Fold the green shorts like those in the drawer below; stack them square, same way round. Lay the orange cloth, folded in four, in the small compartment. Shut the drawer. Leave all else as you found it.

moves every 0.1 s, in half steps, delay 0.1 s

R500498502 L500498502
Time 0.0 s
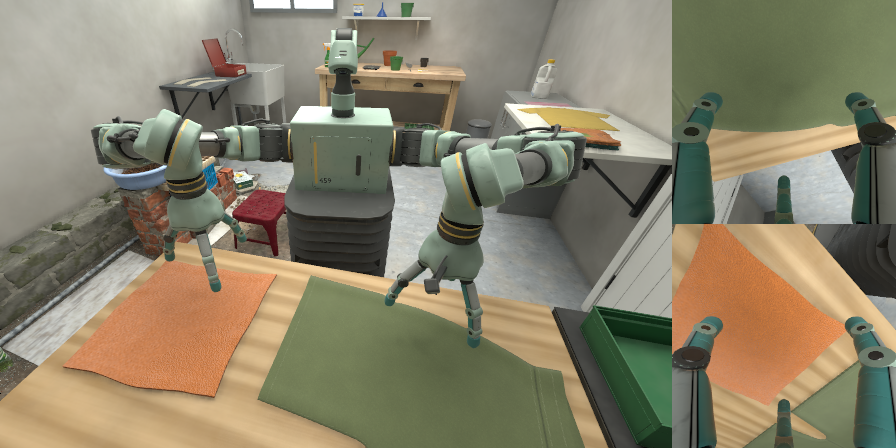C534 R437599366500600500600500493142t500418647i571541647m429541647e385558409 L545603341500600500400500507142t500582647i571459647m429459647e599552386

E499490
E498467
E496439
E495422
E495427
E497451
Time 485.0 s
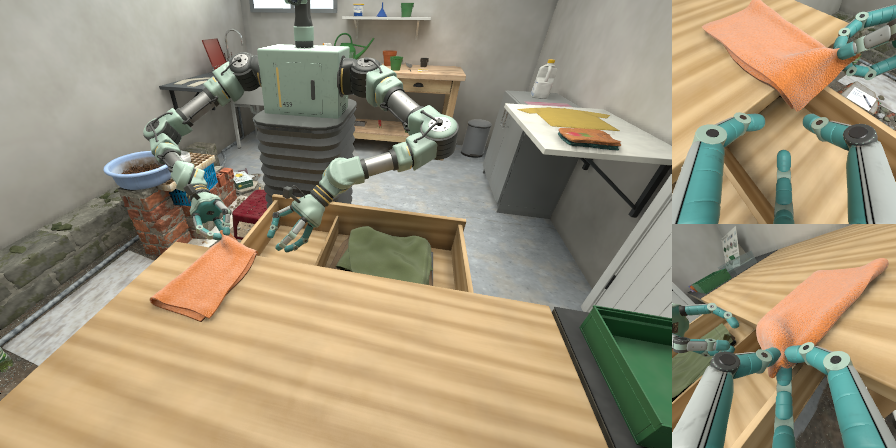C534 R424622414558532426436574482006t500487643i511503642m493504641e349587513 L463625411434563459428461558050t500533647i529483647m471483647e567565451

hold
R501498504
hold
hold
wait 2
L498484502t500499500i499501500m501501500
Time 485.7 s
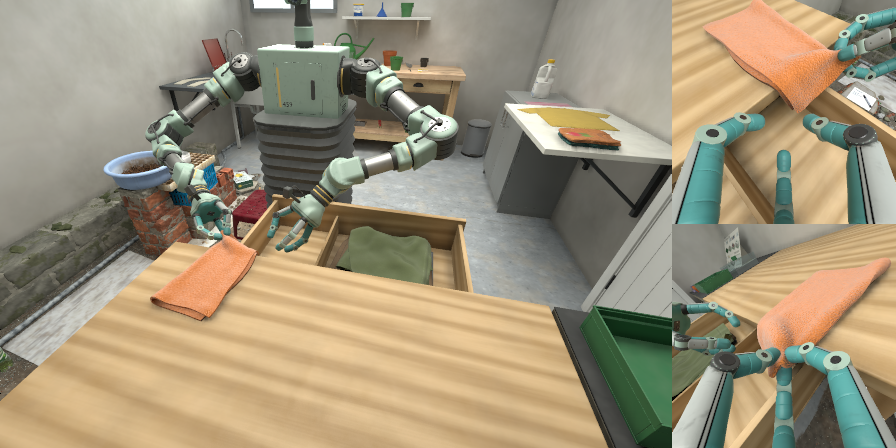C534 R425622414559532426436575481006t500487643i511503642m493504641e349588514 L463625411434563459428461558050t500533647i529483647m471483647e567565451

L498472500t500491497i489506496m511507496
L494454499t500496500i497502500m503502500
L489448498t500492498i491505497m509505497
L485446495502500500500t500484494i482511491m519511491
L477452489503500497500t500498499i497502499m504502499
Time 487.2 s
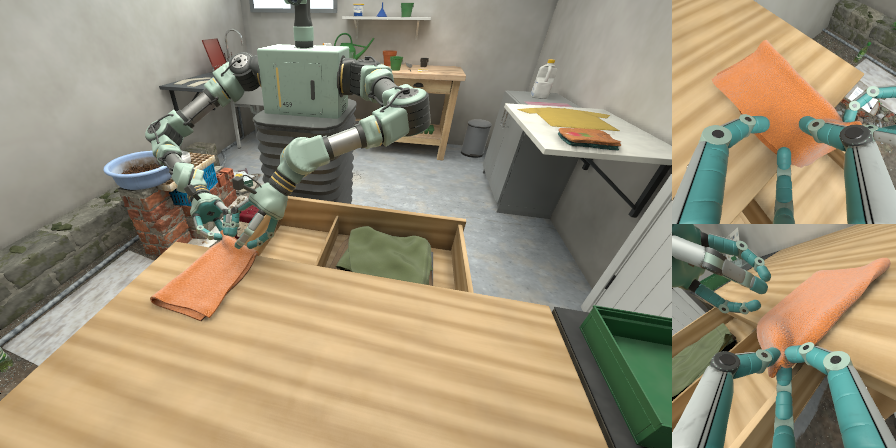C534 R424622414559532426436575481006t500487643i511503642m493504641e349588514 L442610392441573464424465555039t500528646i524486646m476486646e539546438

L450504460503498495500
L450508460503498495500
L451510464
L452510468501500496500
L460510476
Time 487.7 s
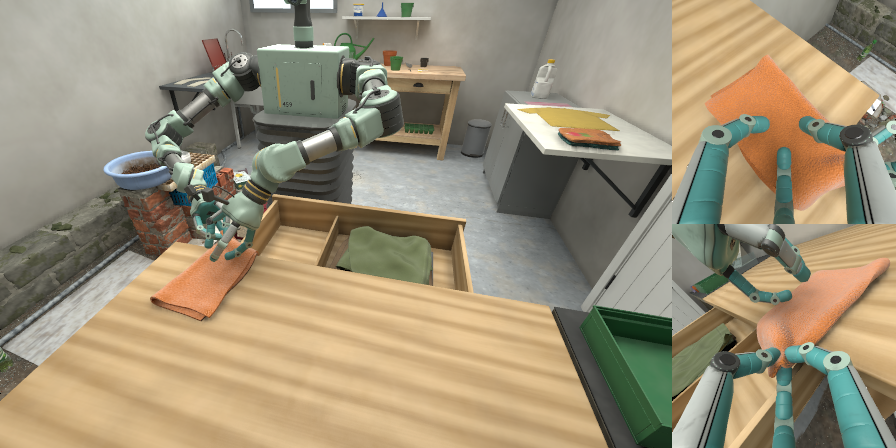C534 R424622414559532426436575481006t500487643i511503642m493504641e349588514 L431612384444575466422467554039t500528646i524486646m476486646e523547437

L469508482502500498500
L484504491
hold
L500498502
hold
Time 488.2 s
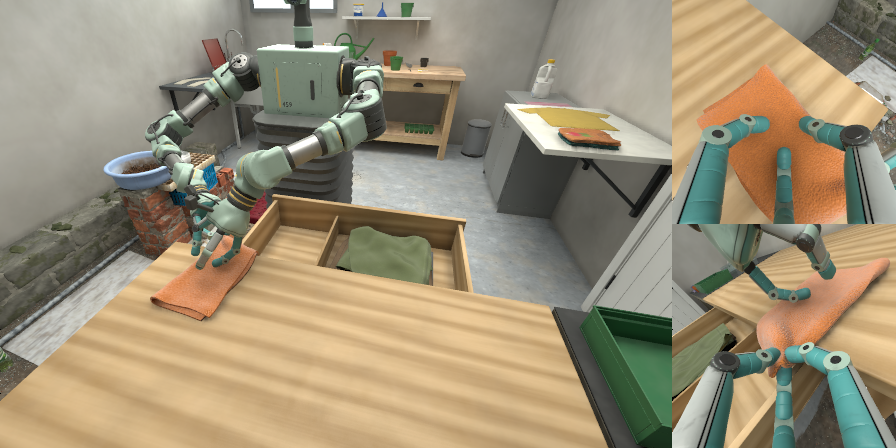C534 R424622414559532426436575481006t500487643i511503642m493504641e349588514 L426613381445576467422467553039t500528646i524486646m476486646e517549437

hold
hold
hold
L505496503
L507496505
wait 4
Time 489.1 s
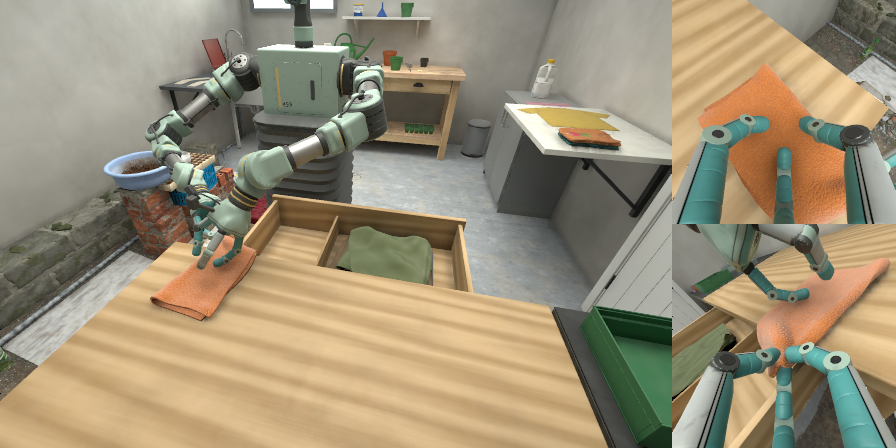C534 R424622414559532426436575481006t500487643i511503642m493504641e349588514 L427613381445576466422467554039t500528646i524486646m476486646e517549437

L503500503500500498500
L503504503
L503508503
L503508503
L501510504
L501508504
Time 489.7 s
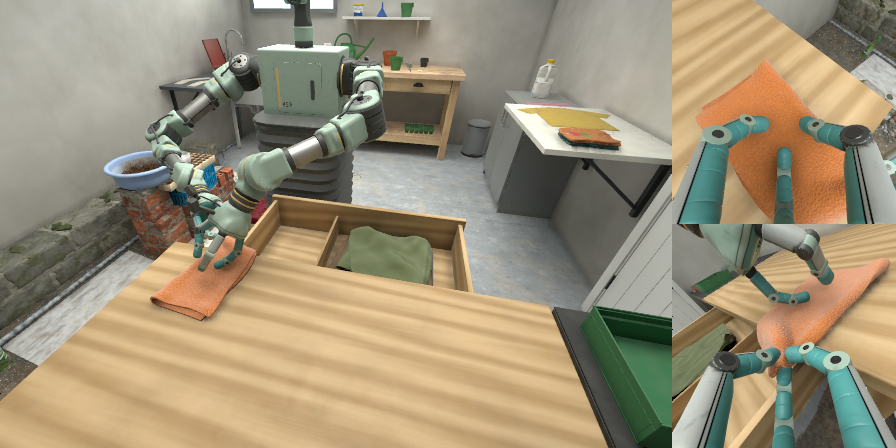C534 R424622414559532426436575481006t500487643i511503642m493504641e349588514 L427615381446577466422468554039t500528646i524486646m476486646e517550437

L501510504
L502508502
L503508503
hold
hold
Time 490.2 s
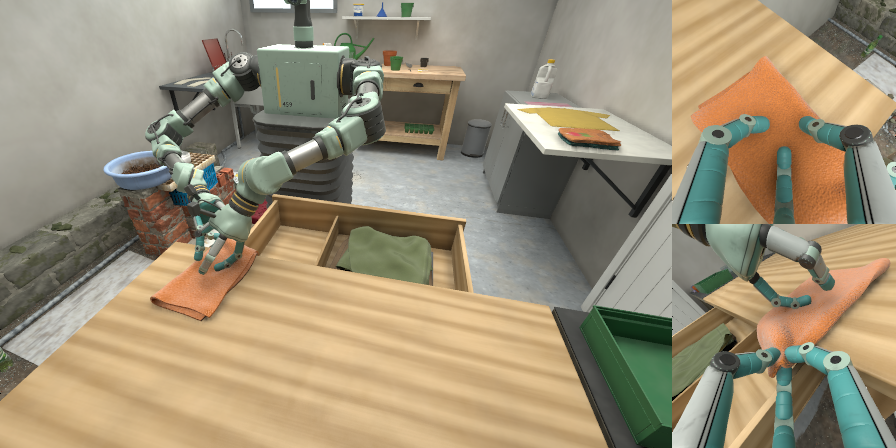C534 R424622414559532426436575481006t500487643i511503642m493504641e349588514 L427617381446577466422468554038t500528646i524486646m478487646e516551437

L502498502
Lm497498501
Lm497498502
L501498504m497497502
Lm497497502
hold
Rm526485478 Lm496498501
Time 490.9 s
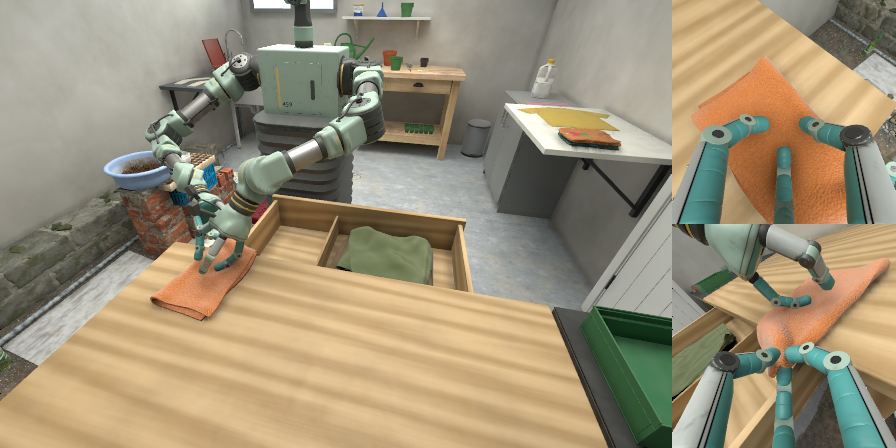C534 R424622414559532426436575481006t500487643i511503642m493504641e349588514 L427617381446577466422468554039t500528646i524486646m477486647e516551437

R502496502500500502500t500517490i476489483m520488485
R502496502499498504500t500503498i492499496m504498498
R504494499498496511500t500489503i509508504m488507505
R506494499499496515500t500487503i511510504m484509505 Lm496498501
R507494496499494521500t500486503i512511504m483509505
R507492494500492525500t500493502i507506502m490505503 Lm495498501
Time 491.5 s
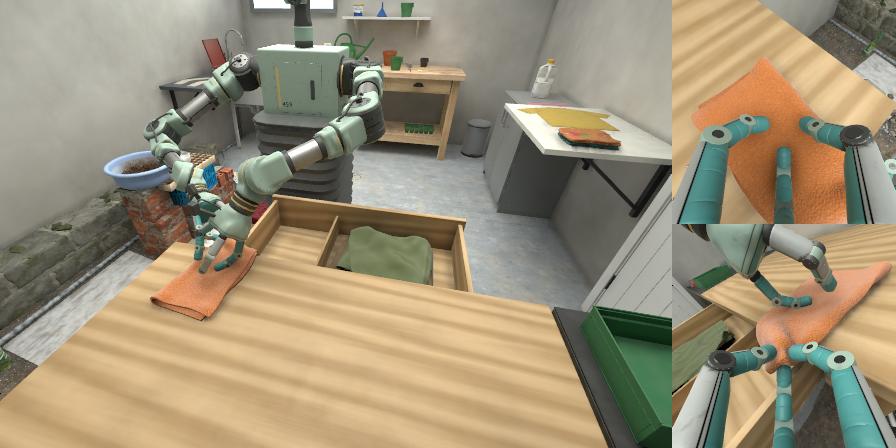C534 R425622414558535427432571480028t500477646i519510646m482511646e349585512 L427617381446577466422468554039t500528646i524486646m477486647e516551437

R507492494498490529500t500499500i502502500m498501500
R507490494499490531500i500499500
R509490494497492530500
R509490494498492529500t500501500
R509492496498492525500t500502500i497498499m503499500
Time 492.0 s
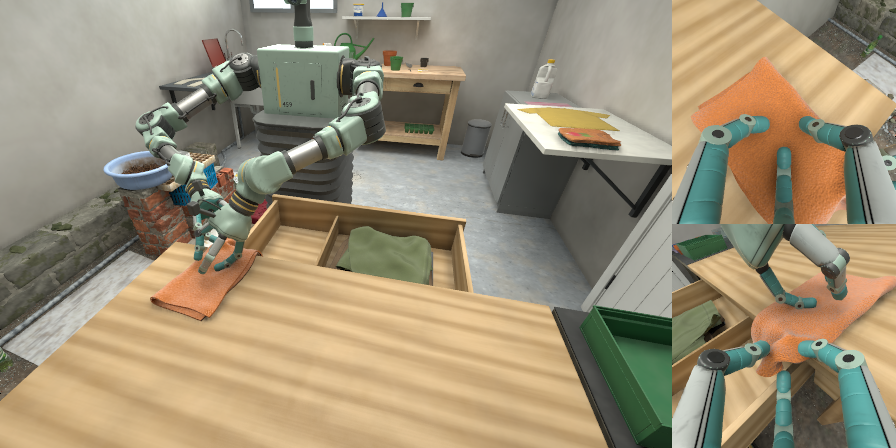C534 R425621412554546430420555474037t500473646i523513647m477513646e348577505 L427617381446577466422468554039t500528646i524486646m476486646e516551437

R507492496499492523500t500505498i493496497m507496498
R506494499500494516500t500506498i491495497m508495497
R504494499499496513500t500504499i495497498m505497498
R504496501t500501500i499500500m501499500
Rt500500501i501501501m499501501
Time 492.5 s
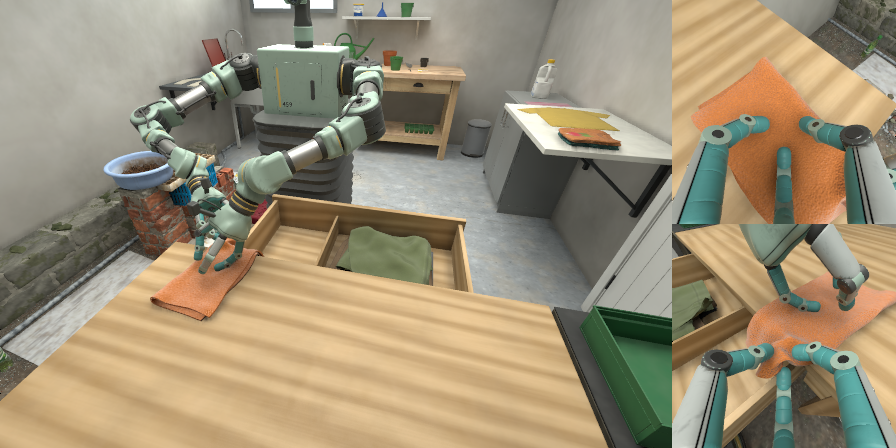C534 R426620411551553432415543470023t500479645i516509644m483510644e349572501 L427617381446577466422468554039t500528646i524486646m476486646e516551437

Rt500499501i502501501 Lm495497501
Ri502501501m499501501 Lm495497502
hold
Lm494497502
hold
R502498502
R504498501i501500501
Rm499500500
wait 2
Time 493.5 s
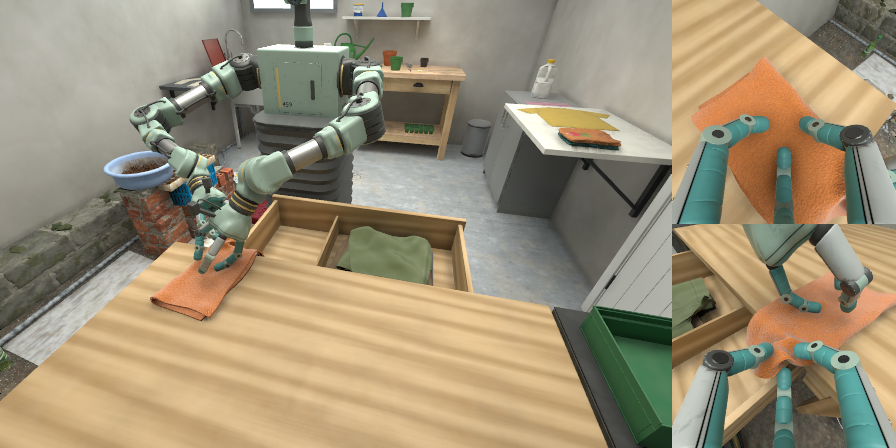C534 R427620411551553432415542470029t500478646i519511646m480511646e349573501 L427617381446577466422468554039t500528646i524486646m476486647e516551437

hold
R500496502t500499500
R500492500t500498500i502502500m498501500 Lm494498501
Rt500493500i506504500m495503500
R500490500t500496500i505503500m496502500
R500492500t500492500i508504500m493504500
R502492500t500496500i504502500m496502500
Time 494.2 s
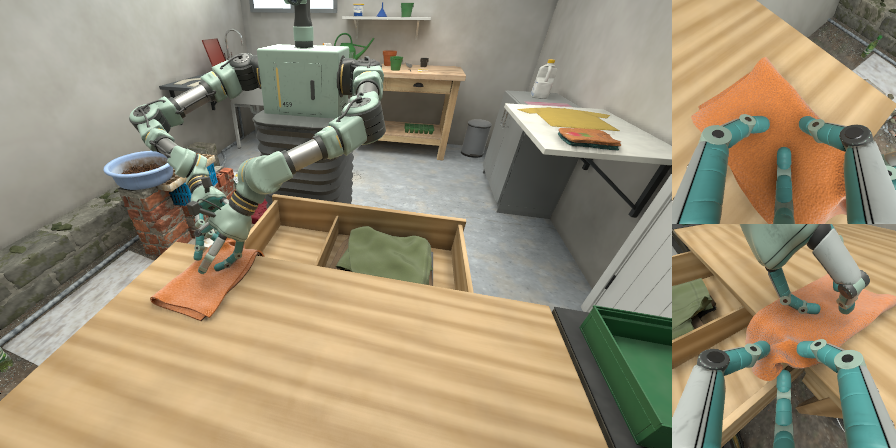C534 R426619411551553432415542469039t500472646i523514646m476514646e349572501 L427617381446577466422468554039t500528646i524486646m476486647e516551437

R502494500t500494500i506503500m494503500
R502494500
R502492500t500495500i505503500m495503500
hold
R502494502
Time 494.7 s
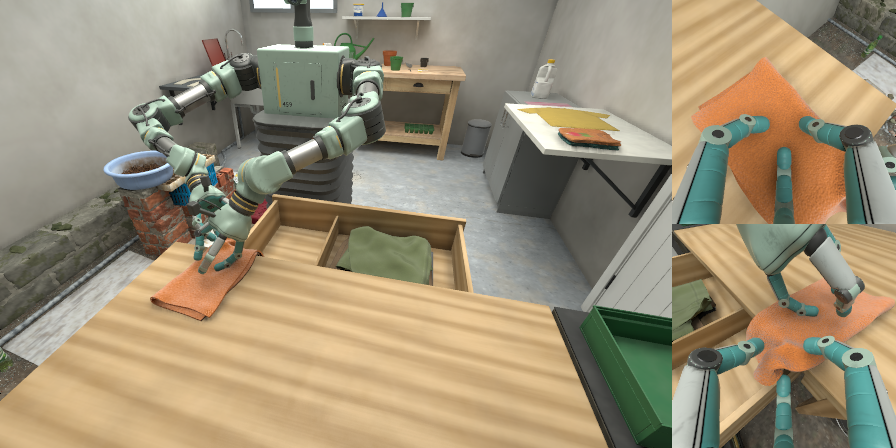C534 R426618410551553432415542469055t500465646i531517647m469517646e349571500 L427617381446577466422468554039t500528646i524486646m476486647e516551437

hold
hold
hold
hold
R501498504 L502500502
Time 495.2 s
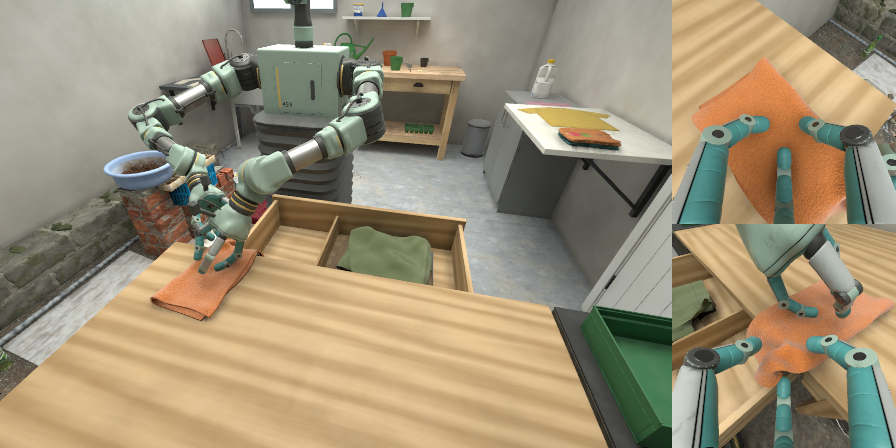C534 R426618410551553432415542469058t500463646i532518647m467518646e349571500 L427617381446577466422468554039t500528646i524486646m476486647e516551437

R499500506
R498502511 L502500500
R495504513 L502502498m496497501
R491506516 L501502496
R490508519 L501502494
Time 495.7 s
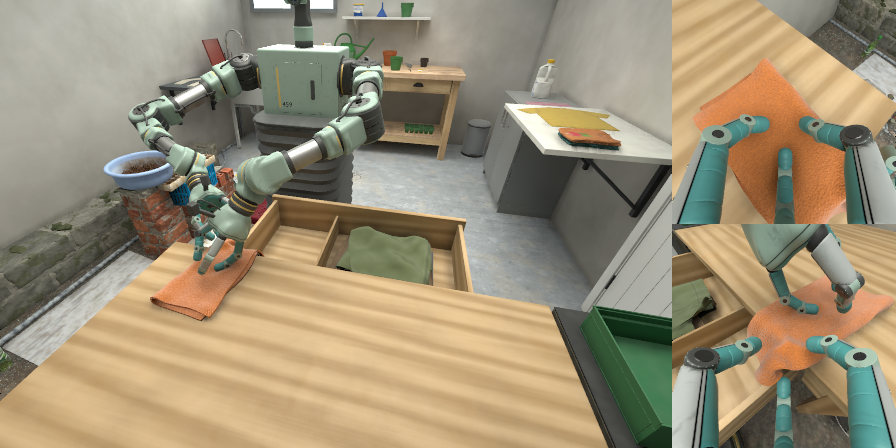C534 R425619412551553432415542470058t500463646i532518647m467518646e348571502 L427617380446577466422468554040t500528646i524486646m474487647e516551437

R490508521502500500500 L500502492m497496501
R490508521 L501502487m498496501
R490508519 L501502487
R492508518 L501502485
R497506513 L499502486m499495502
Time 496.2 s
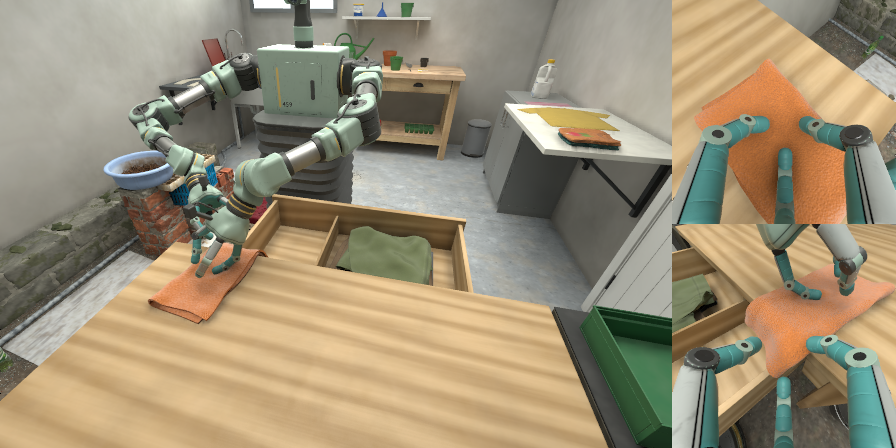C534 R423621416551553432415543470058t500463646i532518647m467518646e346572506 L426617377446577467422468553040t500528646i524486646m474487646e513553438

R498502509 L501502485
L501502485m499495502
R501498504 L501502487
L501502487
L502500489
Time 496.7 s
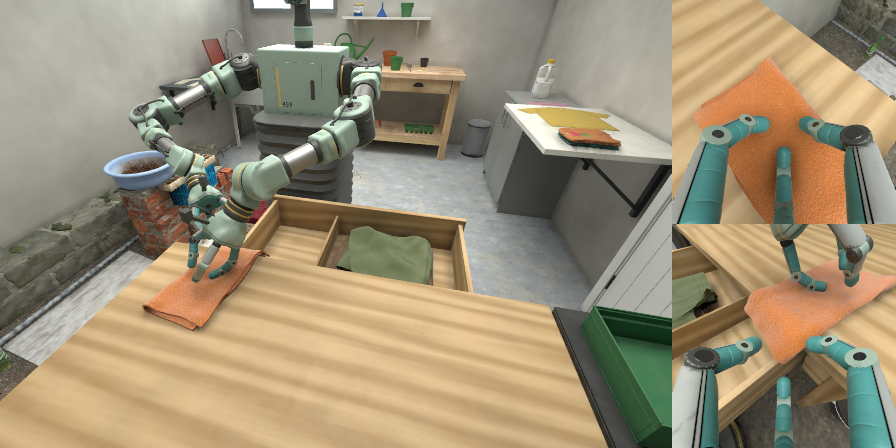C534 R422622417551553432415543470058t500463646i532518647m467518646e345573507 L426617374446577467422468553039t500528646i524486646m476486647e510554438

L500500492m497496501
L501502494
L502502498
L504502499
hold
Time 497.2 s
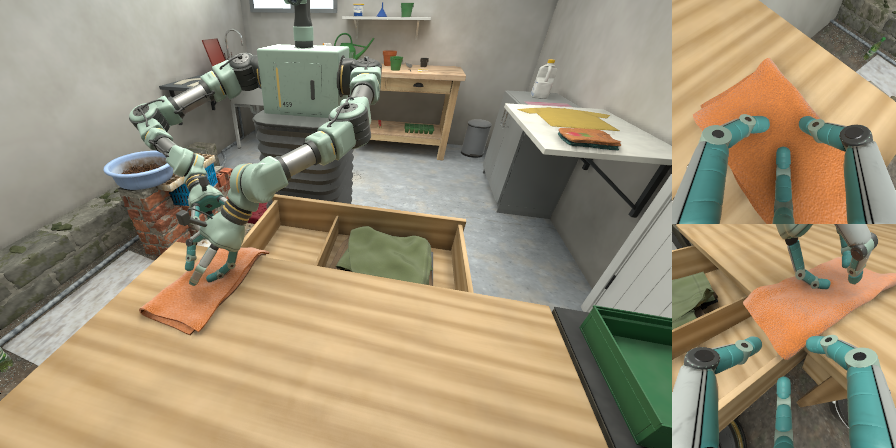C534 R422622417551553432415543470058t500463646i532518647m467518646e345573507 L425617372446577467422468554039t500528646i524486646m476485647e508555439

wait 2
R505500495498502502500t500498500i501501500m499501500
R510502490t500496500i503502500m498502500 Lm496497500
R513502487
R513502487t500497500i503502500m497502500
R514502489 Lm496497501
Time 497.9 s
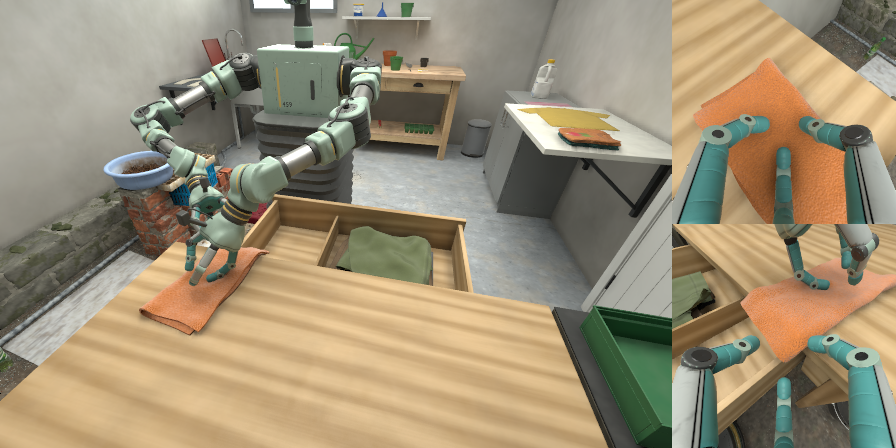C534 R423623415550553432414542470064t500460646i535520647m466520646e347574505 L425617372446577467422468554039t500528646i524486646m476486646e508555439

R513502487
R513502485 Lm496497502
R514500480
R515498478
R515498478
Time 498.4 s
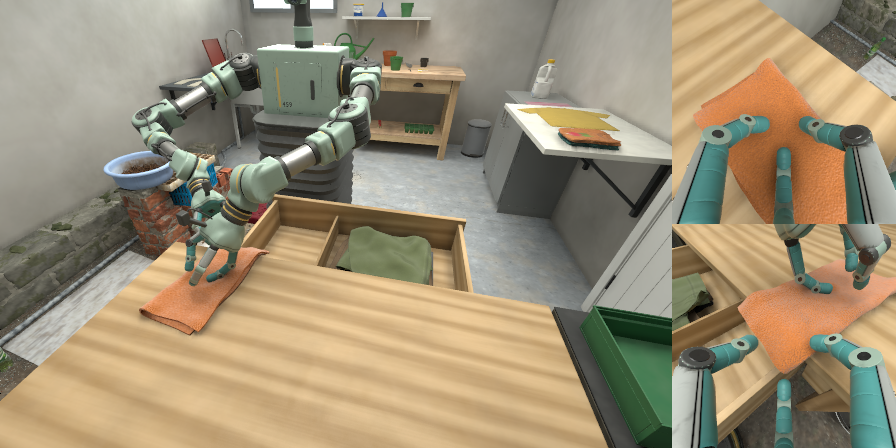C534 R425623412550553432414542470067t500459646i536521647m464521646e350575501 L425617372446577467422468554039t500528646i524486646m476486646e508555439

R518496479
R514496480
R509492488t500504499i495497499m505497499
R505492497t500503500i497498500m502498500
R503488505t500505500i493496499m507496499
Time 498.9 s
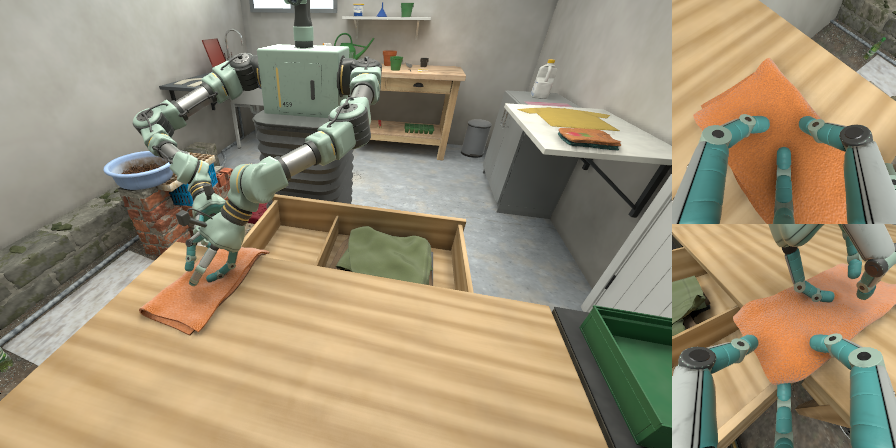C534 R428623407550553432414542470063t500460646i534520646m466520646e352574498 L425617372446577467422468554039t500528646i524486646m476486646e508555439

R502488510t500513498i484491496m516491496 Lm496497502
R500488508t500501500i497498500m502499500
R500488508t500508498i490494497m510494497
R502488508t500498501i505503502m495503502
R502488508t500501501i502501502m499500502
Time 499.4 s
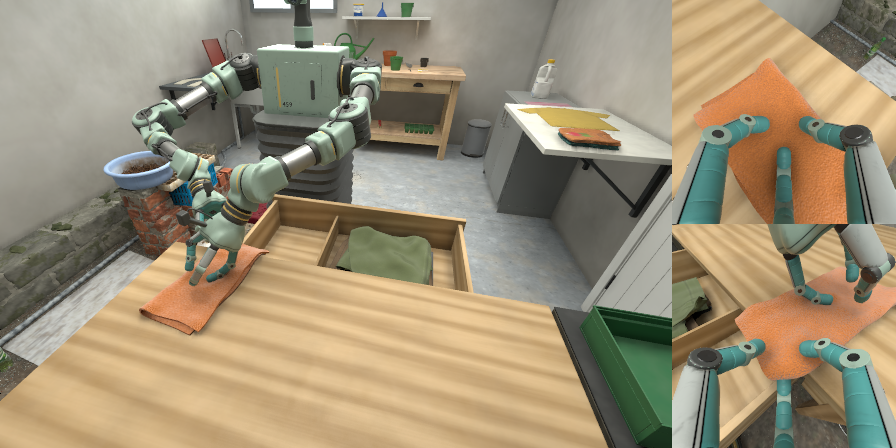C534 R428621408550553432414542471041t500469645i523513644m476514644e351573499 L425617372446577467422468554039t500528646i524486646m476486647e508555439

R499488506t500499501i500500501m499500501
R499488506t500506498i490494497m509495497
R499488506t500503501i498499501m502499501
R502488508t500506499i493496498m508496498
R499492506t500499502i502501502m498501502
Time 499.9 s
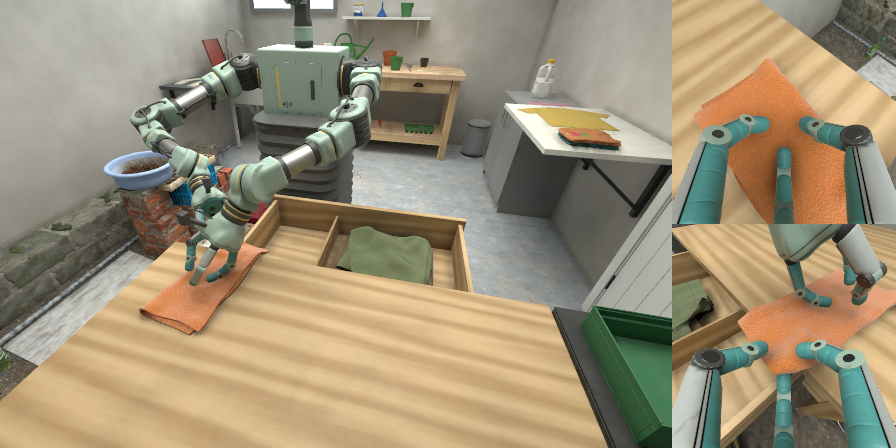C534 R427619410550553432414542470036t500472646i521512645m478513645e350572499 L425617372446577467422468554039t500528646i524486646m476486647e508555439

R499496506t500503501i498499501m502499501
R499500504m501500502
R499500506t500505500i497498501m503498501
Rt500505500i497498500m504498500
R499500506t500505500i496498500m505497500
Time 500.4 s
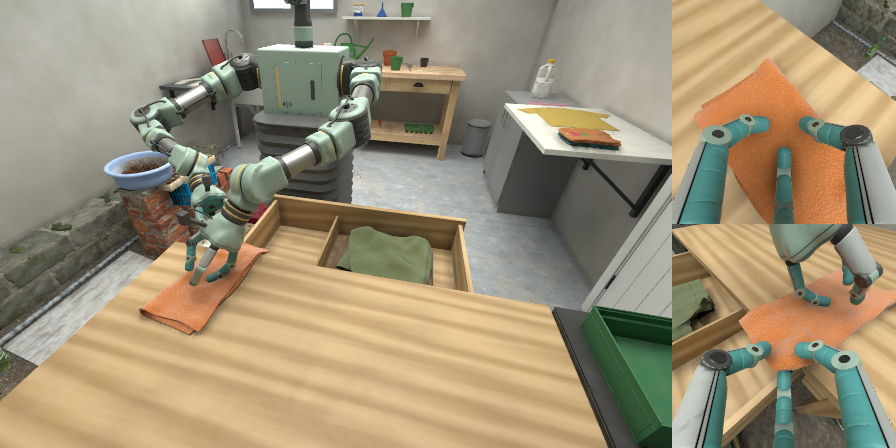C534 R427619411550553432414542470029t500476647i519511647m480511647e349572500 L425617372446577467422468554039t500528646i524486646m476486647e508555439

R501502506t500505500i496498500m505497500 Lm496497501
R499504506t500505500i495498500m504497500
R499504504t500505500i495497500m505497500
R499504504t500505500i495497500m505497500
R499504504t500505500i495497500m505497500
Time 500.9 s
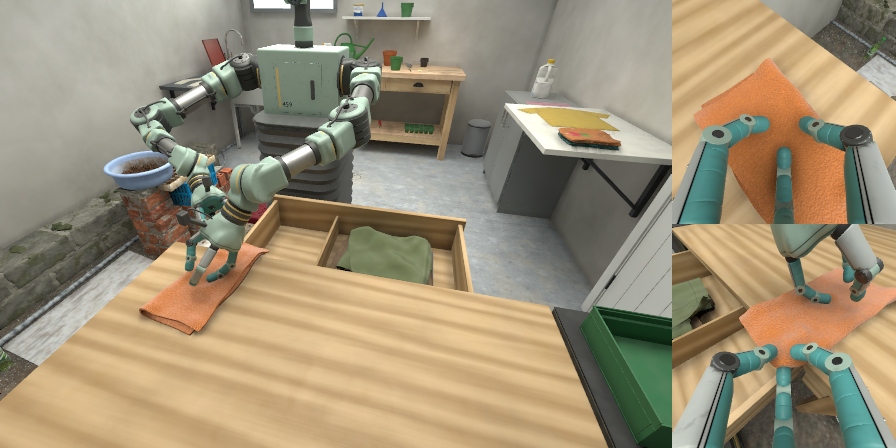C534 R426620411550553432414542470015t500484647i513508647m486507647e349573501 L425617372446577467422468554039t500528646i524486646m476486647e508555439

R499504506t500505500i494497499m506497499
R499504506t500505500i494497499m507497499 Lm495497501
Rt500506500i493496499m507497499
Rt500507499i492496498m504499498
R502498502t500508499i496499498m503499498
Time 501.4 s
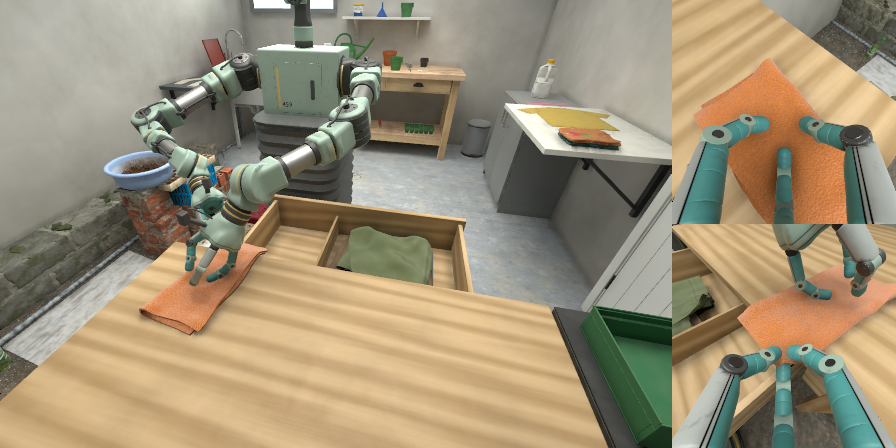C534 R426621412550553432414542470008t500489648i511506649m489506649e349574502 L425617372446577466422468554039t500528646i524486646m476486646e508555439

Rt500511495i485492492m515492492
Rt500522486i471484478m530483479
Rt500531476i460477462m541476462
Rt500532475i459477459m541476460
Rt500531476i460478460
Lm496497501
hold
L503500503
L505492505
L506484507
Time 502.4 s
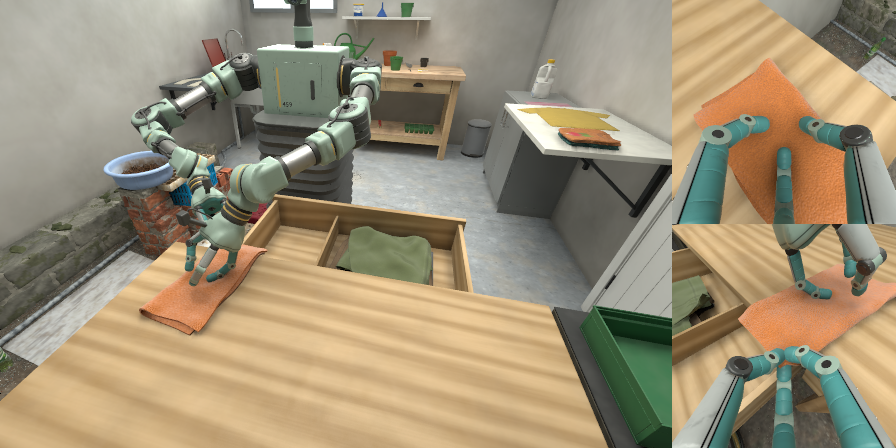C534 R426621412550553432414542470002t500494647i508504647m490506648e349574502 L425617372446577467422468554039t500528646i524486646m476486646e508555439

L510476510498500500500
L514474515498502502500t500505500i505497500m492495501
L521476522497502505500t500509500i508495500m491494500
L527480527497502507500m495497499
L531486530495502507500m499500499
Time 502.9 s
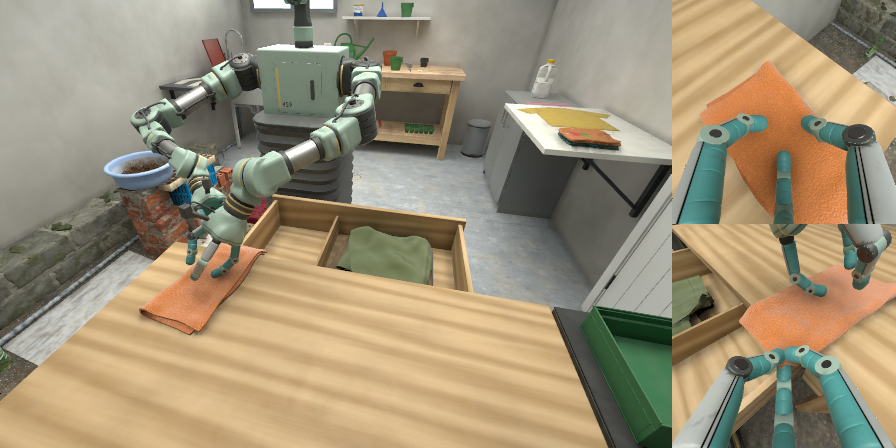C534 R426621412550553432414542470002t500494647i508504647m490506648e349574502 L428613374444576466423468555054t500534646i529483646m467480647e516551437

L534488533495502507500
L539490536495502507500m501501500
R500498502 L542490540495504507500
L544490541495504507500
L545492543495504507500
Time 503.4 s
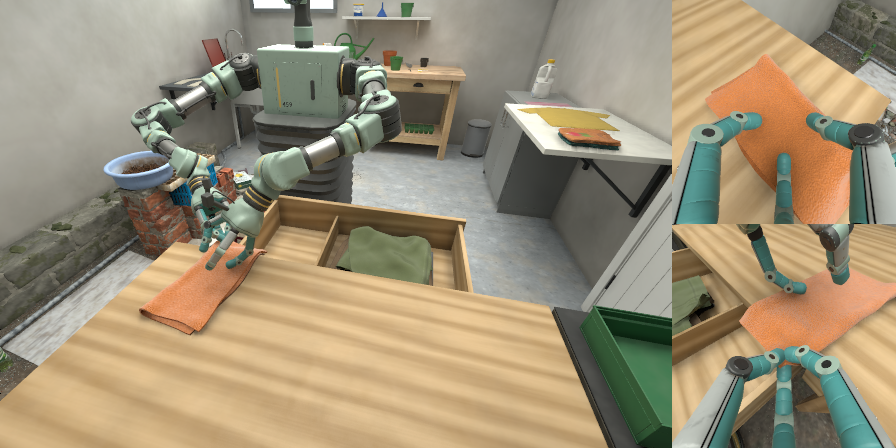C534 R426621412550553432414542470002t500494647i508504647m490506648e349574502 L435611381440572465425465557058t500537646i532482646m467481647e531549437

L543494545497502507500
L543496545497502507500
L543496544497502507500
L542496542495504507500
L540498542495504507500
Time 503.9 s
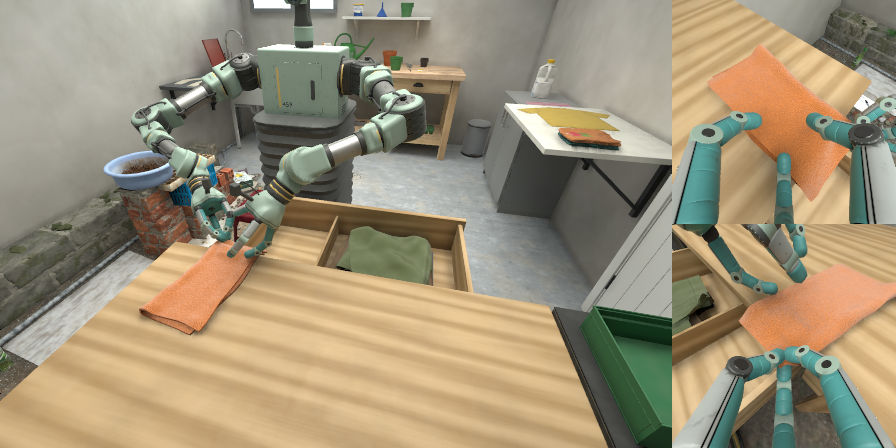C534 R426621412550553432414542470002t500494647i508504647m490506648e349574502 L444610389436567464428463559058t500537646i532481646m468481647e545550440

L538500542495504507500
L539506544496502509500
L539508544496502509500
L541516546496504509500
L538518542496504509500
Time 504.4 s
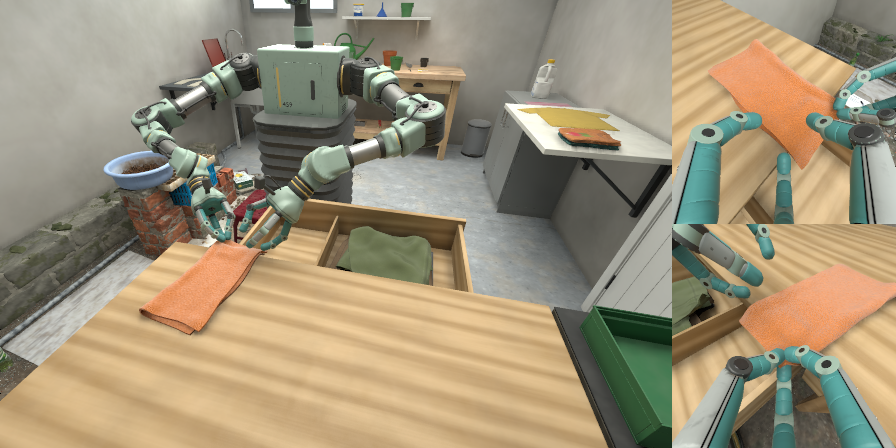C534 R426621412550553432414542470002t500494647i508504647m490506648e349574502 L453611398431562463432461562058t500537646i532481646m468481647e558556445

L536522539496504509500
L528524535496502509500
L520528526495502507500
L511530520495502507500
L503536514495502507500
